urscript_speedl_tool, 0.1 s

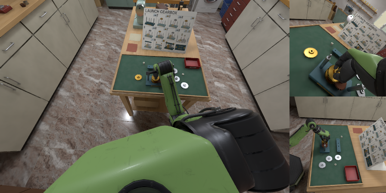R 79 561 446, 0 100 0, -4 0 100, 11, tips 15 34 124, 24 59 125, 6 60 125, -10 41 57. Base. Camera 639, 0 89 45, 100 0 0

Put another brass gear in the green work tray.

speedl(in_tool([-0.001, -0.001, -0.101, 0.00, 0.00, 0.00]), a=5)
rq_move(255)
set_thumb([0.000, 0.000, 0.000])
set_index([0.000, 0.000, 0.000])
set_middle([0.000, 0.000, 0.000])
set_ring([0.000, 0.000, 0.000])
set_base([0.000, 0.000, 0.00])
